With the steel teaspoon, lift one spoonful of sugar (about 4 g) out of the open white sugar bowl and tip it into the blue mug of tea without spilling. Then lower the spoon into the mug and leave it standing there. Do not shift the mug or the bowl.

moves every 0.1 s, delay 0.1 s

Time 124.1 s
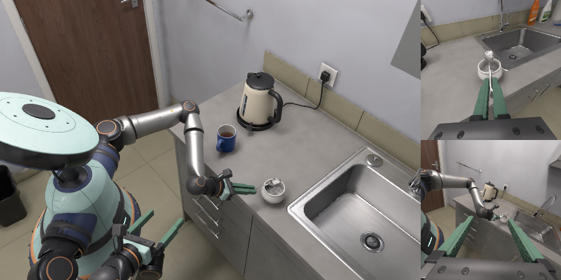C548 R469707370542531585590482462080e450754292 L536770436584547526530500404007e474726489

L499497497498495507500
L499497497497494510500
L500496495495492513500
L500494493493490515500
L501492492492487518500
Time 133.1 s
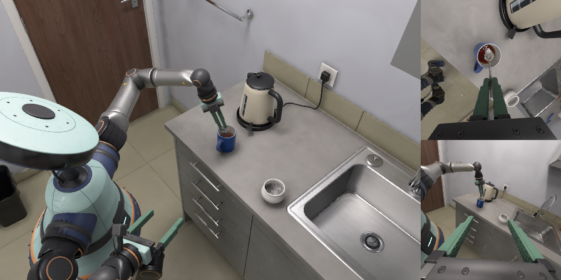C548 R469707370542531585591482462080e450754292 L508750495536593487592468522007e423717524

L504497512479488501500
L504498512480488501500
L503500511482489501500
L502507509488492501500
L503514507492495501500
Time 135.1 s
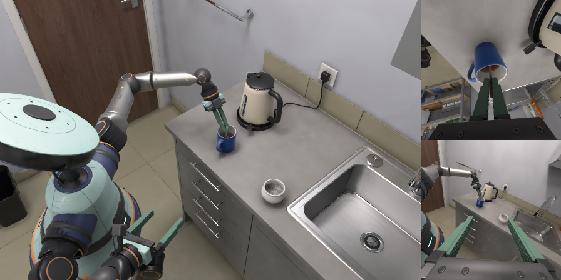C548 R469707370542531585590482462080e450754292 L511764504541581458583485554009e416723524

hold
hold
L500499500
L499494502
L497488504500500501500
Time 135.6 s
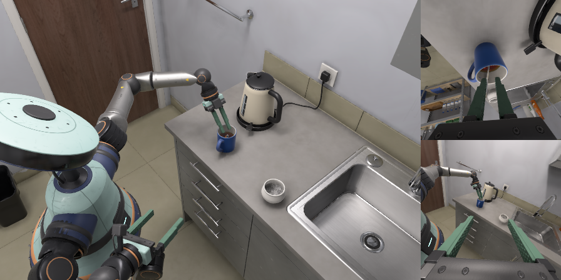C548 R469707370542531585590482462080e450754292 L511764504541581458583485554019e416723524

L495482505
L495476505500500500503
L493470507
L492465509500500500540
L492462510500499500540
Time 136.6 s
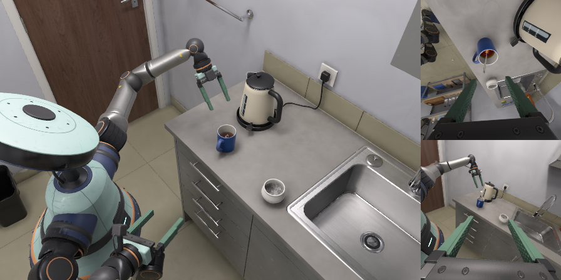C548 R469707370542531585590482462080e450754292 L504735511541581458583486554071e418721524

L500500500
hold
hold
hold
hold
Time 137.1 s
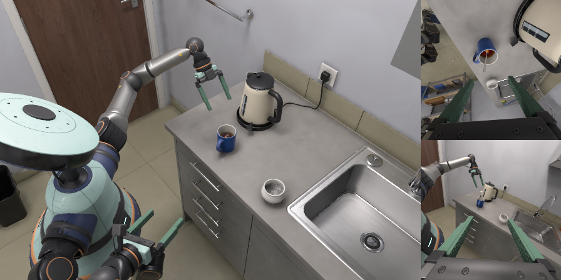C548 R469707370542531585590482462080e450754292 L504735511541581458583486554080e418720524

hold
hold
hold
hold
hold
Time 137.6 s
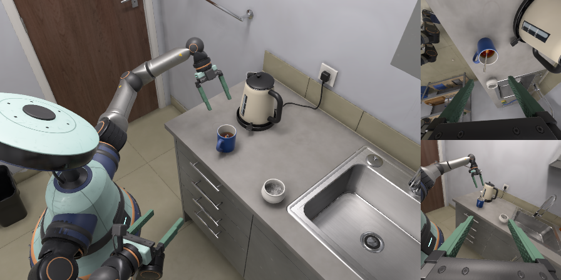C548 R469707370542531585590482462080e450754292 L504735511541581458583486554080e418720524

hold
hold
hold
hold
hold
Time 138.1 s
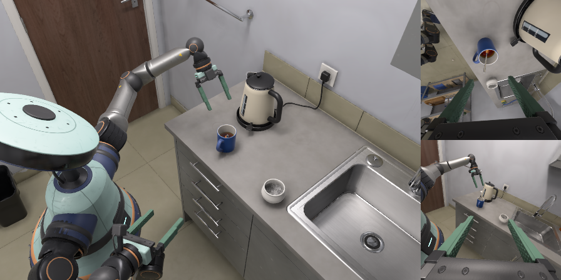C548 R469707370542531585590482462080e450754292 L504735511541581458583486554080e418720524

done
